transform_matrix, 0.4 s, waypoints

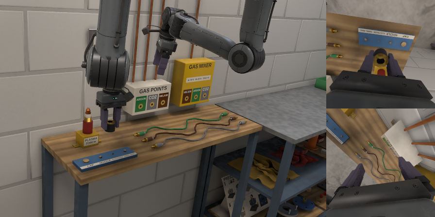R 426 -212 298, 18 6 -98, 87 -47 13, 94. L 331 64 131, 0 -1 -100, 5 100 -1, 37. Base. Camera -637 682 636, 70 -62 -35, -63 -77 11
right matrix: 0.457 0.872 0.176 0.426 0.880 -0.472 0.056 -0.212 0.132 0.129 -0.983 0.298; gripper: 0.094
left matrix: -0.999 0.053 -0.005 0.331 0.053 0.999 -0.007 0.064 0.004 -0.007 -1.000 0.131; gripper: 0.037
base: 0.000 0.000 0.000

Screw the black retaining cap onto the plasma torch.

right matrix: 0.457 0.872 0.177 0.426 0.880 -0.472 0.056 -0.212 0.132 0.130 -0.983 0.298
left matrix: -0.745 -0.667 0.004 0.368 -0.667 0.745 -0.003 0.070 -0.001 -0.005 -1.000 0.158; gripper: 0.027
